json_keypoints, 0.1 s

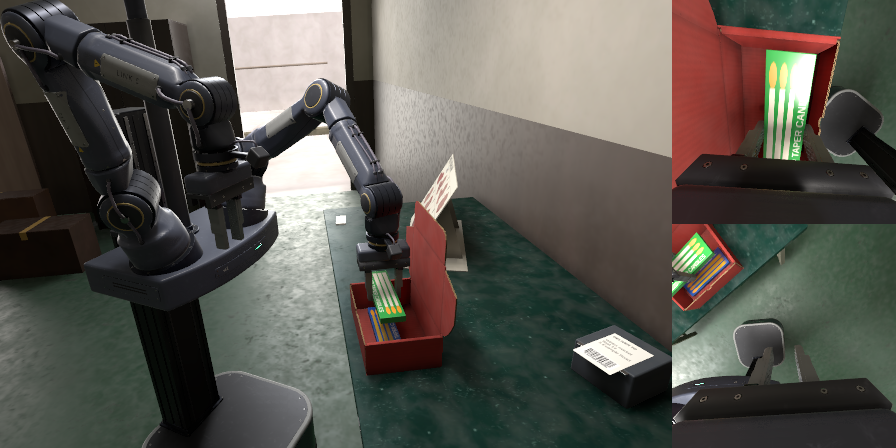R 379 -269 349, 0 0 -100, 0 -100 0, 30. L 556 7 118, 1 0 -100, -86 -50 -1, 53. Base. Camera 837 -777 622, -42 83 -37, 90 43 -6
{"right": {"points": [379.4, -268.9, 468.6, 379.1, -243.8, 348.6, 379.1, -294.0, 348.6]}, "left": {"points": [554.9, 6.6, 238.0, 524.1, -11.3, 117.8, 587.0, 25.4, 118.2]}, "base": [0.0, 0.0, 0.000]}

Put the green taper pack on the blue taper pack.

{"right": {"points": [379.2, -268.9, 468.6, 378.9, -243.8, 348.6, 379.0, -294.0, 348.6]}, "left": {"points": [554.9, 6.3, 229.7, 528.3, -9.1, 109.5, 582.8, 22.8, 109.9]}, "base": [-0.1, 0.1, 0.000]}
